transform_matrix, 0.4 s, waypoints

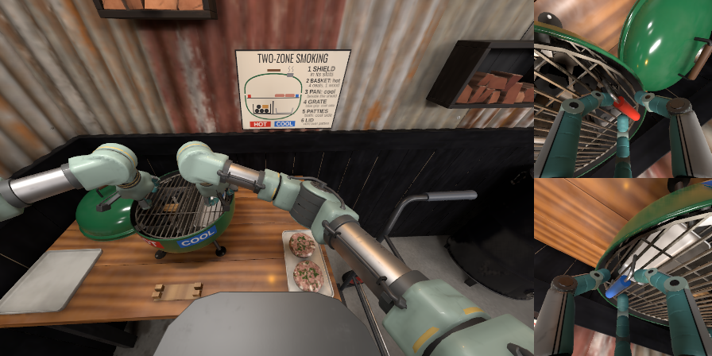R 550 164 200, 47 2 -88, -5 100 0, 40, tips 0 -29 146, 23 13 146, -25 14 146. L 538 415 198, 42 27 -87, -5 96 27, 35, tips 0 28 147, 19 -11 145, -23 -13 146. Base. Head 0 40. Camera 111 3 640, 76 0 -65, 0 -100 0
right matrix: -0.882 -0.050 0.469 0.550 -0.044 0.999 0.022 0.164 -0.470 -0.001 -0.883 0.200; gripper: 0.040; thumb: 0.000 -0.029 0.146; index: 0.023 0.013 0.146; middle: -0.025 0.014 0.146
left matrix: -0.905 -0.048 0.424 0.538 0.075 0.960 0.268 0.415 -0.420 0.274 -0.865 0.198; gripper: 0.035; thumb: 0.000 0.028 0.147; index: 0.019 -0.011 0.145; middle: -0.023 -0.013 0.146
base: 0.000 0.000 0.000
head: 0.001 0.700

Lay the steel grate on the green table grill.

right matrix: -0.882 -0.049 0.468 0.550 -0.045 0.999 0.021 0.165 -0.469 -0.002 -0.883 0.204; gripper: 0.041; index: 0.027 0.015 0.147; middle: -0.024 0.014 0.147
left matrix: -0.905 -0.048 0.422 0.538 0.074 0.960 0.268 0.416 -0.418 0.274 -0.866 0.202; gripper: 0.044; thumb: 0.000 0.028 0.146; index: 0.030 -0.018 0.148; middle: -0.025 -0.014 0.147
